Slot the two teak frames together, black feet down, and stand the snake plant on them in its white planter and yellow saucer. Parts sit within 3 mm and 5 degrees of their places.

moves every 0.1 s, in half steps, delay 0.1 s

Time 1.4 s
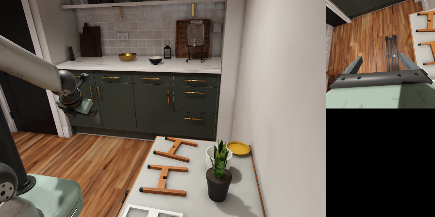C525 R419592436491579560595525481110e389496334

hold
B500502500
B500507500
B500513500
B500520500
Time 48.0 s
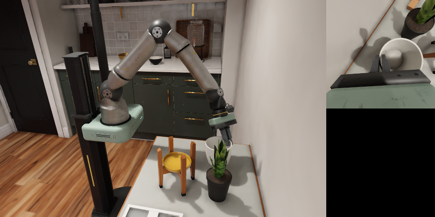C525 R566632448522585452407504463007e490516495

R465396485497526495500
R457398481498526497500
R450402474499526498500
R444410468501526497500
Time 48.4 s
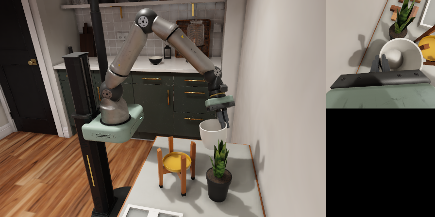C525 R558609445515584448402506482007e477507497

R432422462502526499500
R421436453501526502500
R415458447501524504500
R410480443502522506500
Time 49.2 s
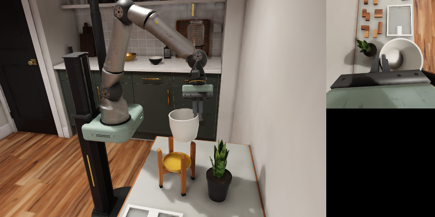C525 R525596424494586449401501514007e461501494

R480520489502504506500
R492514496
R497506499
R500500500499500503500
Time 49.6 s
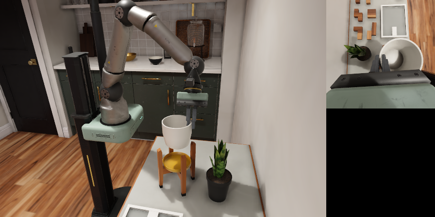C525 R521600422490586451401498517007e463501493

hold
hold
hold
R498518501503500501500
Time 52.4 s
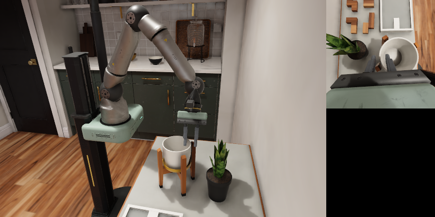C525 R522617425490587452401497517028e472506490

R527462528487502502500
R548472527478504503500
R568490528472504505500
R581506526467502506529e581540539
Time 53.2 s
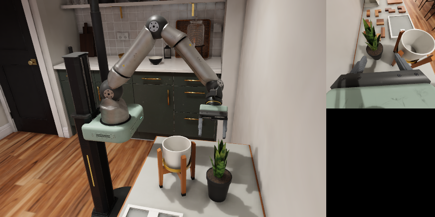C525 R545618432483562424402499521087e492517502

R524572461471496503500
R509564457473498504500
R501548463481498504500
R499530474490498502500
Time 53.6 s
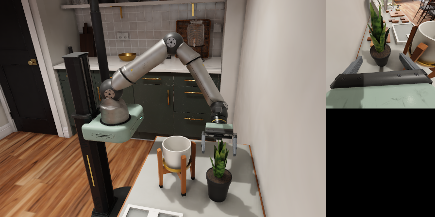C525 R550633424482544412402500520110e510536506

R495516482493498500500
R496510488496498501500
hold
hold
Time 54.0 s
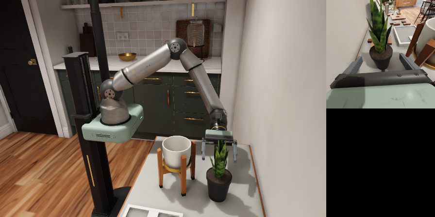C525 R550636421483539410402500518110e514542506

hold
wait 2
R493510473
R488522448
R487528436
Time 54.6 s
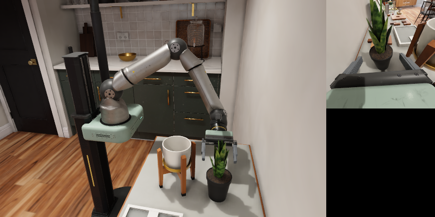C525 R549636419483540410402500518110e514543505

R489524442
R492518457
R495510475
R498506490
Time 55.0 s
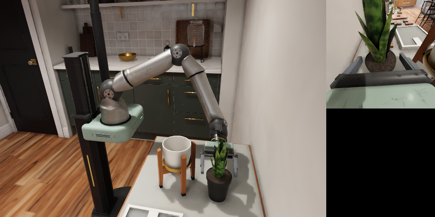C525 R546642406483539410402500519110e516548499

hold
hold
R500498500500500500460
R500500500500500500460
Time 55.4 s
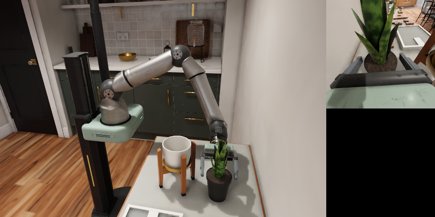C525 R546642405483540410402500519110e517548498

R500500500500500500460
R500500500499500498490
R500500500499500498490
R500500500500500500490
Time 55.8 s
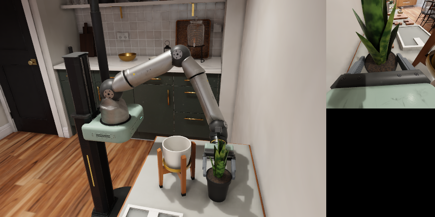C525 R546642405483539410402500519093e517548498

hold
hold
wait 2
R500478500499500498500
R500452500
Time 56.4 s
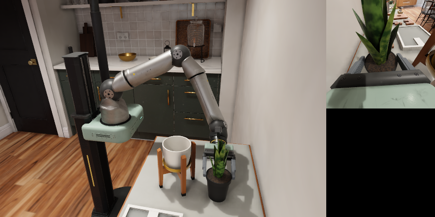C525 R546641405483539410402500518093e516547499

R497422502497500495500
R492404506497502492500
R487394509498502490500
R481396511496500491500
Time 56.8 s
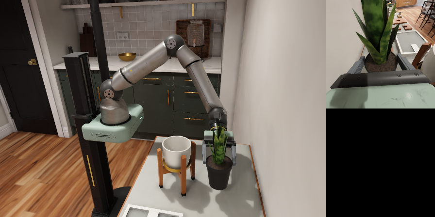C525 R545624406484539409402505519093e511537500

R475398513496500491500
R469398514496500491500
R459404518497502492500
R451410524498502494500
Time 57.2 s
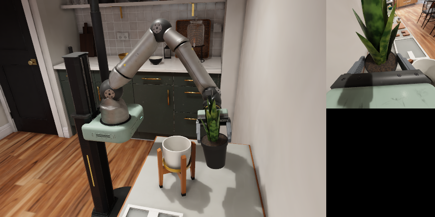C525 R539602409488538408403512518093e497521504

R440418529
R431430533
R423456536499502503500
R423478536500504507500
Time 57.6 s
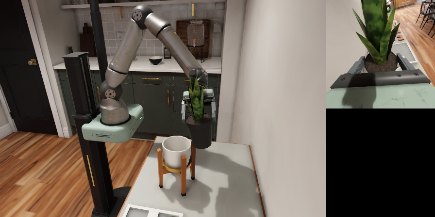C525 R525586416488538408403514519093e477506507

R437496529501504509500
R456506518501502509500
R476510512502502506500
R487506506501500504500
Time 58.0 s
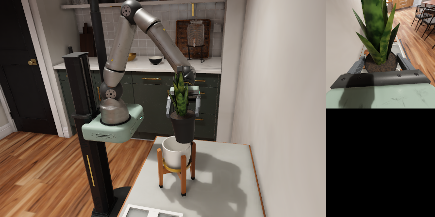C525 R513586421484538409403508521093e466501508

R493504505
R498500501
hold
hold
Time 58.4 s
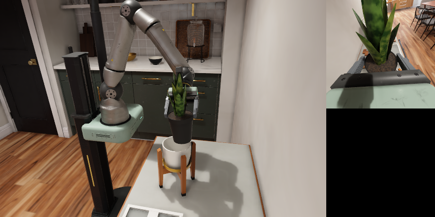C525 R512586422484539409402507521093e465501508

hold
R486514507502502506500
R475534513504502512500
R480554509502502510500
R492570503
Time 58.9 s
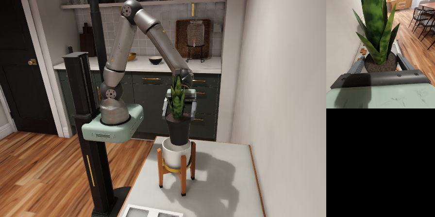C525 R509590423481539410402502521093e467501508

R500580500
R500580500
R498566501
R501548502
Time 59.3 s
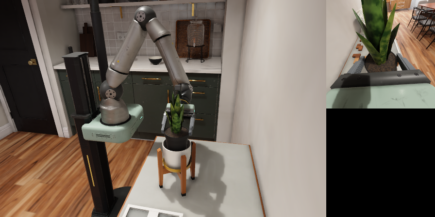C525 R508607423480539410403500522093e482509509

R499530503
R501516502
R500506500
hold
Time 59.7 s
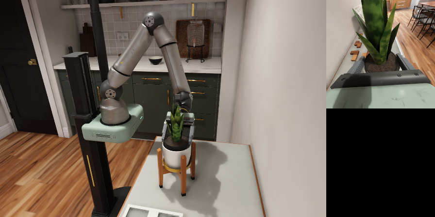C525 R508615423480539410402500522093e488514509

hold
hold
hold
R500498500
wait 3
R500500500500500500517
hold
hold
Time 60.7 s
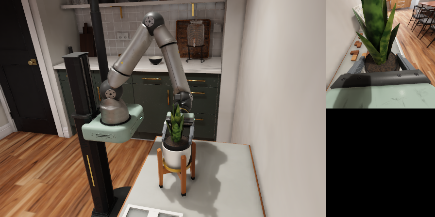C525 R508615423480539410402500522110e488514509

hold
R502498506
R504492519
R507486534
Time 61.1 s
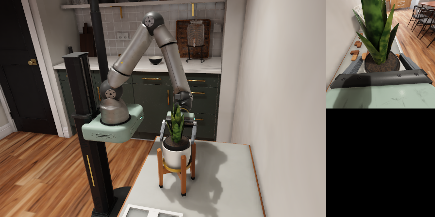C525 R508614425480539410402500522110e487513510

R508482543
R510478549
R512474560
R514472566
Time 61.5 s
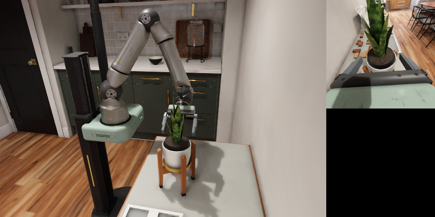C525 R511609436480539410402500522110e482509514

R515472567
R514474559
R511480544
R507488527
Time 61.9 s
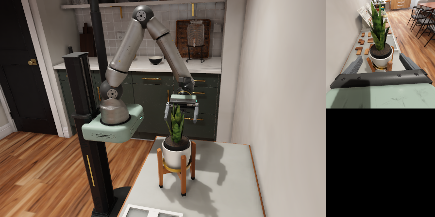C525 R513604448480539410402500522110e477507517

R504494517
R502496510
hold
hold
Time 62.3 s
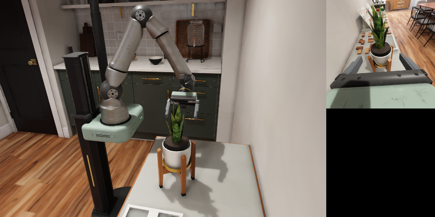C525 R514602452480539410402500522110e475506518

hold
hold
hold
hold
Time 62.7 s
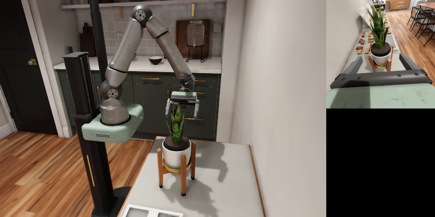C525 R514602452480539410402500522110e475506518

hold
hold
hold
hold
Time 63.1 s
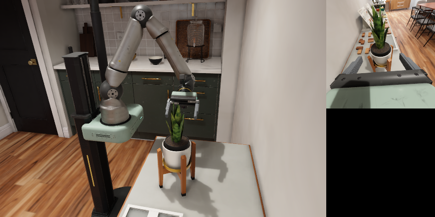C525 R514602452480539410402500522110e475506518

done
